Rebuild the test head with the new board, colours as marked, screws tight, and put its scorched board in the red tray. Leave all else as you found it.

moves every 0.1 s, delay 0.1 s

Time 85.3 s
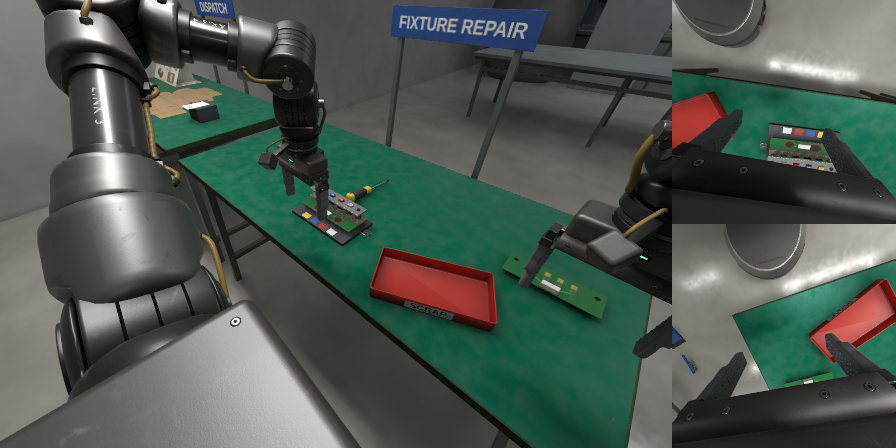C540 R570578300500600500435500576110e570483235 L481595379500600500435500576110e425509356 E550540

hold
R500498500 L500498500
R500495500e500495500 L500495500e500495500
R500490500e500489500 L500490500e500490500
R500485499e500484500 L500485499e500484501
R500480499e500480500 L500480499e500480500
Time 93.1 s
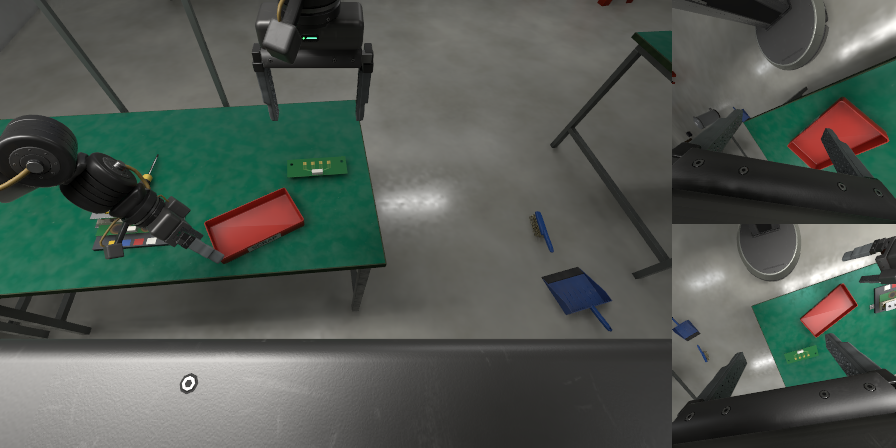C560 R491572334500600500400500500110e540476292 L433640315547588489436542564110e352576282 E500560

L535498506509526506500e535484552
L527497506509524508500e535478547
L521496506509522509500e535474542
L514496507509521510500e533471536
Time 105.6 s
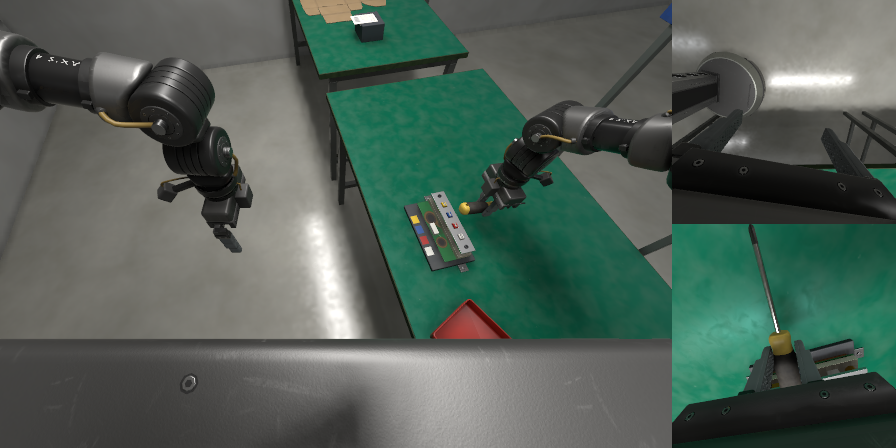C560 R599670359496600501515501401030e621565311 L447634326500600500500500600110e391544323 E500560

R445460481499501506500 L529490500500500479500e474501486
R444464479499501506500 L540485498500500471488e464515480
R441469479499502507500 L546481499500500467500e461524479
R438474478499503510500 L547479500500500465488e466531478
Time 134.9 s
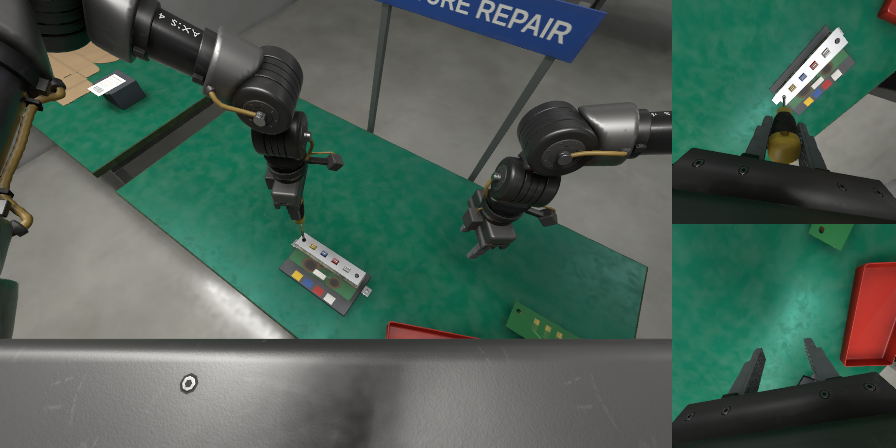C560 R572647320500600500500500400055e626554308 L476635335500600500499500400033e427529330 E500560

L499501499500443500500
L499501499500443500500
L500501499500443500500e496509501
L500501500500443500500
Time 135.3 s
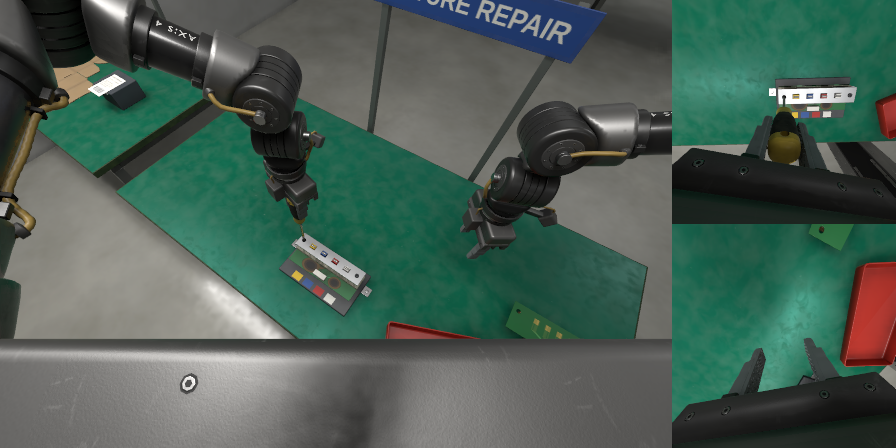C560 R572647320500600500500500400055e626554308 L476635335500600500571500430033e424533331 E500560

L500501500500444500500
L500501500500443500500
L500501500500444500500e498506501
L500501500500443500500e500502500
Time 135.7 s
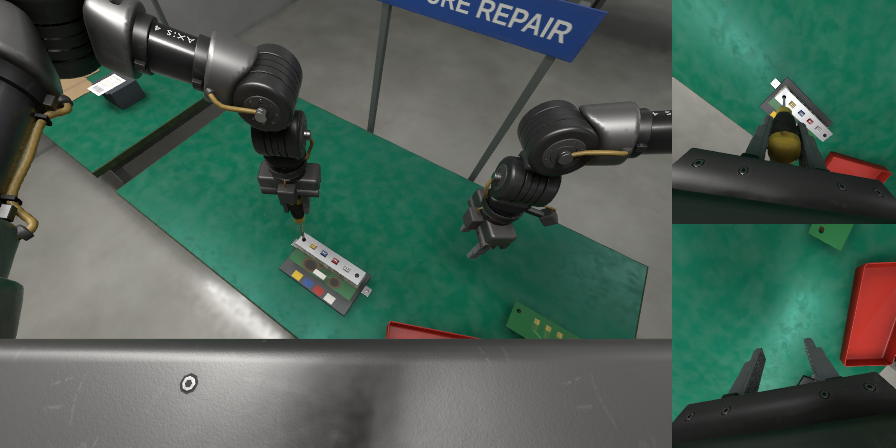C560 R572646320500600500500500400055e626554308 L476635335500600500600500502033e423537332 E500560

L500501500500443500500
L500501500500444500500
L500501500500444500500e497509501
L500501500500444500500
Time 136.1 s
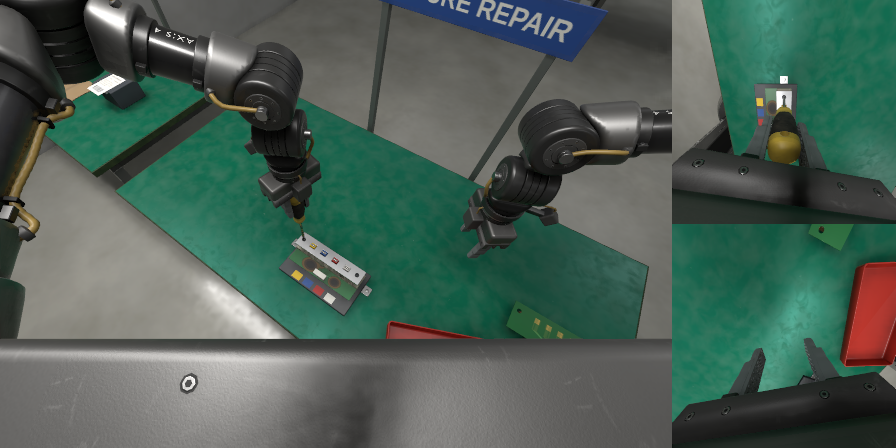C560 R572646320500600500500500400055e626553308 L476635335500600500568500573033e422538332 E500560

L500501500500443500500
L500501500500444500500e500498500
L499501500500444500500
L500501500500444500500e500501500
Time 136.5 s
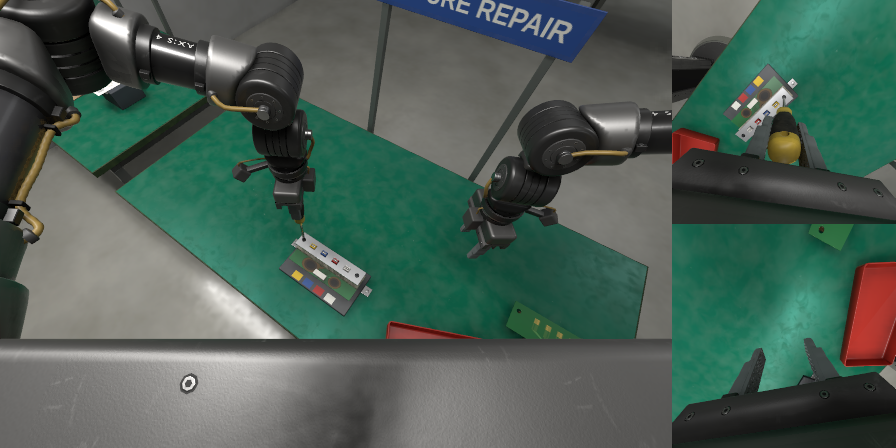C560 R572646320500600500500500400055e626554308 L476635335500600500495500600033e421541332 E500560

L500501500500444500500
L500501500500448500500e498502501
L499501500500466500500
hold
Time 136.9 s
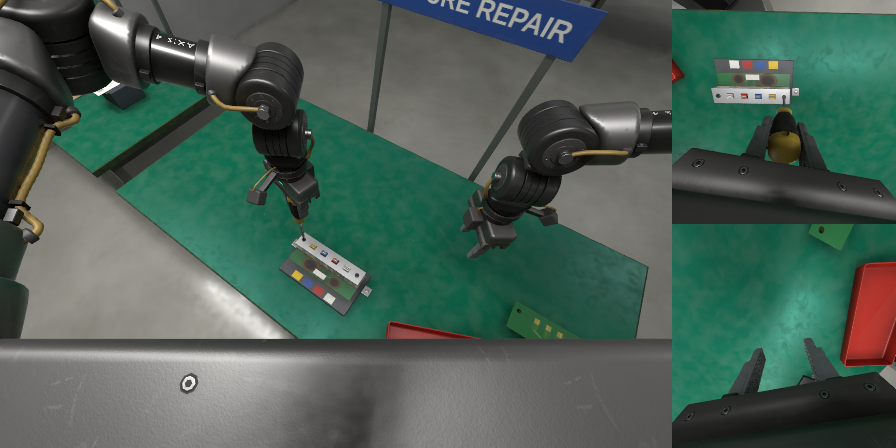C560 R572647320500600500500500400055e626554308 L476635335500600500427500568033e421542332 E500560

L500501500500498500500
hold
hold
L499498500500504500500
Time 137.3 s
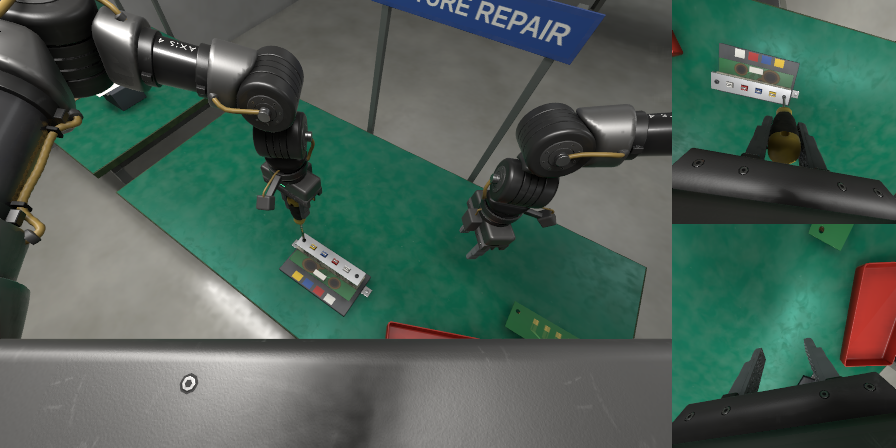C560 R572648320500600500500500400055e626554308 L476636336500600500419500559033e421542332 E500560

L499495500500510500500
L500495500500528500500
L500497500500547500500e502490499
L500499499500557500500
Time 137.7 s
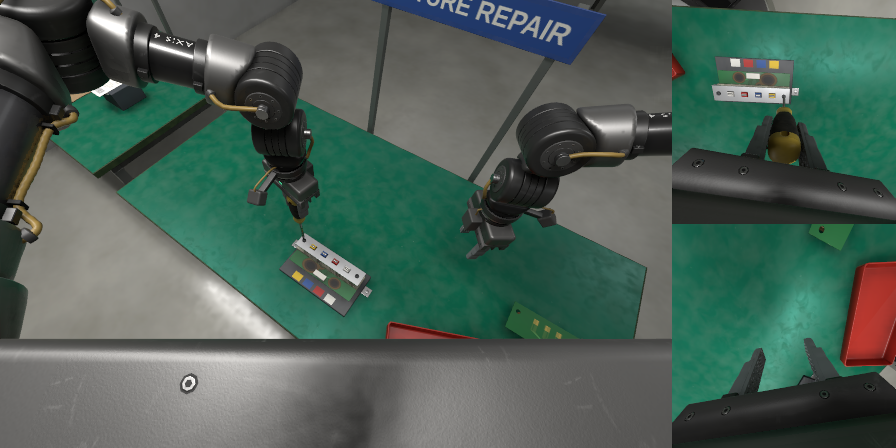C560 R572647320500600500500500400055e626554308 L476635335500600500438500578033e421541332 E500560

L500499499500558500500e505487498
L500500500500558500500
L500500500500558500500
L500499500500559500500
